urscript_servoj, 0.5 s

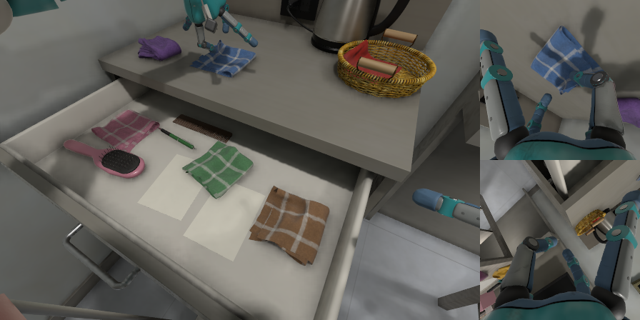R joints 40 44 -83 142 -11 -93 85, 345 -130 238, 77 18 -61, 59 15 79, 16, tips 0 -15 123, 96 0 109, 0 15 123, -96 0 108. L joints 35 40 -21 80 39 -74 20, 601 378 199, 47 0 -88, -88 0 -47, 44, tips 0 29 123, 96 0 109, 0 -29 123, -94 0 110. Torso joints 452. Base. Head 31 49. Camera 143 41 412, 56 34 -75, 52 -85 0
servoj([0.6953, 0.7641, -1.4468, 2.4766, -0.1842, -1.6184, 1.4752]) # right
rq_move(222) # right
set_thumb([0.000, -0.015, 0.123]) # right
set_index([0.096, 0.000, 0.109]) # right
set_middle([0.000, 0.015, 0.123]) # right
set_ring([-0.096, 0.000, 0.108]) # right
servoj([0.6154, 0.6992, -0.3729, 1.3894, 0.6780, -1.2836, 0.3523]) # left
rq_move(166) # left
set_thumb([0.000, 0.029, 0.123]) # left
set_index([0.096, 0.000, 0.109]) # left
set_middle([0.000, -0.029, 0.123]) # left
set_ring([-0.094, 0.000, 0.110]) # left
set_torso([0.452])
set_base([0.000, 0.000, 0.0000])
set_head([0.5480, 0.8490])

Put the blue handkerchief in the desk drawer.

set_index([0.097, 0.000, 0.109]) # right
set_ring([-0.097, 0.000, 0.109]) # right
servoj([0.6984, 0.6221, -0.3995, 1.1126, 0.6722, -1.1372, 0.2446]) # left
rq_move(165) # left
set_thumb([0.000, 0.029, 0.124]) # left
set_ring([-0.096, 0.000, 0.108]) # left
set_base([0.000, 0.000, 0.0001])
set_head([0.5460, 0.8463])
